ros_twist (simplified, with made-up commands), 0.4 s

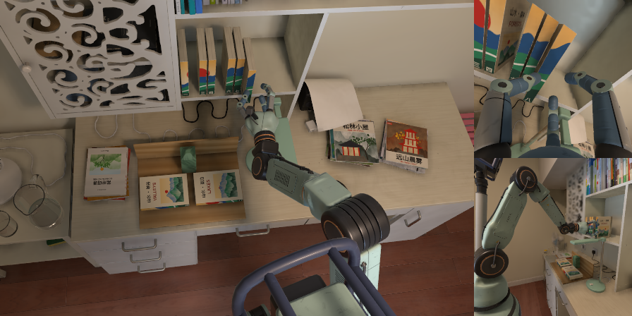R 638 -25 430, 95 -29 -8, -29 -96 0, 45, tips 0 -30 146, 26 15 146, -26 16 146. Base. Camera 33 375 1457, 38 -23 -90, -37 -92 8

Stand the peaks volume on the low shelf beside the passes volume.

twist: {linear: {x: 0.021, y: -0.027, z: 0.006}, angular: {x: 0.04, y: 0.12, z: -0.22}}
gripper: {position: 0.044}
thumb: {thumb_x: 0.000, thumb_y: 0.000, thumb_z: 0.000}
index: {index_x: 0.000, index_y: 0.000, index_z: 0.000}
middle: {middle_x: 0.000, middle_y: 0.000, middle_z: 0.000}
cmd_vel: {linear: {x: 0.000, y: 0.000}, angular: {z: 0.000}}
